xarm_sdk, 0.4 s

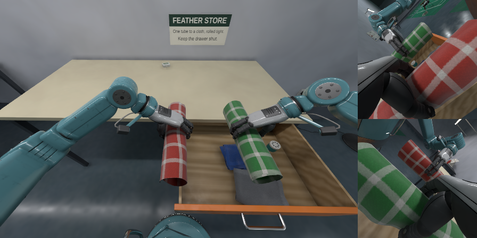R 424 -239 903, 0 15 -99, 0 99 15, 70, tips 15 0 124, 21 85 125, 4 85 126. L 424 12 903, 0 -14 -99, 1 99 -14, 69, tips 15 -5 124, 21 -89 125, 4 -90 125. Base. Head 0 49. Camera 184 0 1268, 66 0 -75, 0 -100 0
right.set_servo_cartesian([423.6, -239.0, 902.8, 171.5, 0.0, 179.9])
right.set_gripper_position(618)
right.move_thumb(15.0, 0.2, 124.2)
right.move_index(20.8, 84.9, 125.2)
right.move_middle(4.1, 85.2, 125.5)
left.set_servo_cartesian([423.7, 12.0, 903.3, -172.1, 0.0, 179.6])
left.set_gripper_position(612)
left.move_thumb(15.3, -5.3, 124.3)
left.move_index(21.4, -89.1, 125.3)
left.move_middle(3.9, -89.6, 125.4)
base.move(0.0, 0.0, 0.0)
head.move(0.1, 48.8)

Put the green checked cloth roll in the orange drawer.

right.set_servo_cartesian([423.6, -238.8, 903.3, 171.6, 0.0, 179.9])
right.set_gripper_position(485)
right.move_thumb(15.3, 17.3, 124.9)
right.move_index(20.4, 74.9, 124.5)
right.move_middle(4.3, 79.1, 124.7)
left.set_servo_cartesian([423.7, 12.4, 903.7, -172.0, 0.0, 179.6])
left.set_gripper_position(479)
left.move_thumb(16.1, -21.0, 124.0)
left.move_index(21.3, -80.2, 125.4)
left.move_middle(4.0, -83.5, 124.5)
base.move(0.0, -3.2, 0.0)
